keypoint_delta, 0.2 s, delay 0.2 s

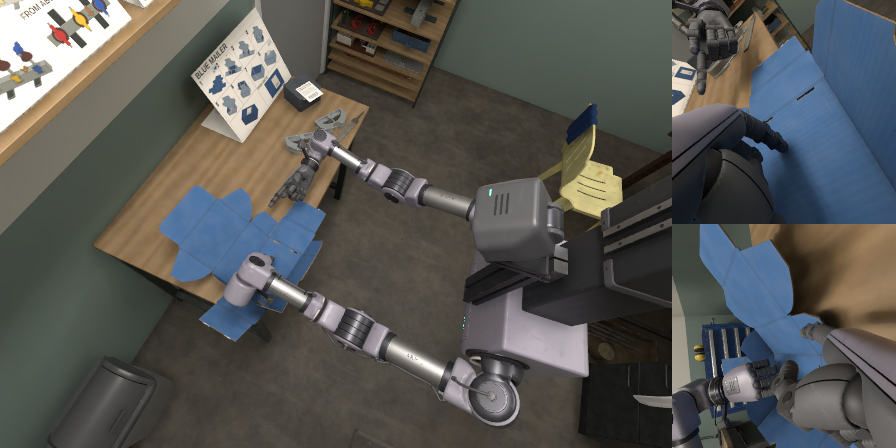R -38 988 544, 6 -28 -96, -73 65 -23, 0, tips 33 78 96, 30 143 97, 5 40 64, -11 38 59, -27 35 56. L -131 1106 325, -8 100 5, -32 3 -95, 71, tips 15 13 122, 26 -102 125, 5 -44 74, -11 -40 66, -27 -37 59. Base. Camera 1940, 9 90 42, 99 -10 0

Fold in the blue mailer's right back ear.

R519525510449470511454475511t500500500i500500500m500500500r500500500l500501500 L501509498506499515497500486t497495501i499511502m500500500r500500500l500500500
